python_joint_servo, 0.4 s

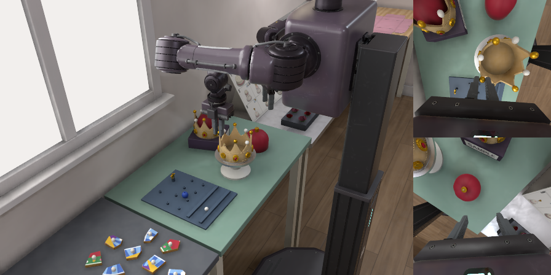R joints 98 64 -124 123 -65 -12 -79, 351 -265 181, 0 0 -100, 70 -71 0, 66. L joints 93 19 -114 104 -67 -2 -96, 401 42 189, 0 0 -100, -100 0 0, 14. Torso joints 857. Base. Camera -296 1084 966, 49 -68 -54, -83 -56 -5
right.servo_j([1.704, 1.118, -2.162, 2.148, -1.139, -0.204, -1.384])
right.gripper.move(0.066)
left.servo_j([1.631, 0.328, -1.992, 1.822, -1.163, -0.042, -1.668])
left.gripper.move(0.014)
torso.move(0.857)
base.move(0.000, 0.000, 0.000)

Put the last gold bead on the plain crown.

left.servo_j([1.624, 0.326, -1.996, 1.814, -1.157, -0.046, -1.673])
left.gripper.move(0.011)
